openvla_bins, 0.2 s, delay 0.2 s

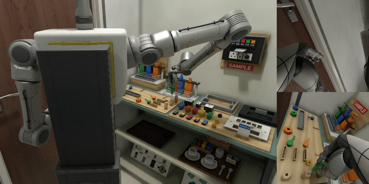R 231 -40 1262, 0 92 39, -36 -36 86, 7, tips 17 39 135, 26 62 136, 7 62 135, -11 43 72. L -528 -183 875, -32 -71 -63, 93 -35 -8, 104, tips 9 10 133, 25 -112 135, 6 -113 135, -11 -113 131. Base. Camera 612, 0 -92 -39

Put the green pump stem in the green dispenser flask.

128 110 121 128 130 129 13 128 129 127 128 128 128 128 128 128 128 128 128 128 128 128 128 128 128 255 128 128 128 128 128 128 128 128 128 128 128 128 128 128 128
